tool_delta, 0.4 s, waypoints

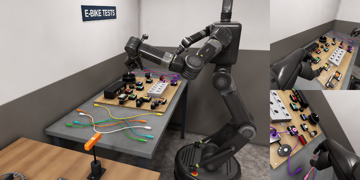R 334 447 1833, 0 98 21, -100 0 2, 11, tips 15 28 125, 15 65 126, 7 43 74, -10 41 66, -22 39 59. L 19 308 1195, 45 82 35, 63 -1 -78, 10, tips 15 -29 125, 15 -64 126, 6 -44 74, -10 -40 66, -21 -39 60. Base. Camera 1421, -1 35 94, 100 2 0

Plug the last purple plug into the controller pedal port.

R491477551486469462499t500500500i500500500m500500499r500500500l501500499 L500500500500500500501t500500500i499500500m500500500l501500500 B500500500
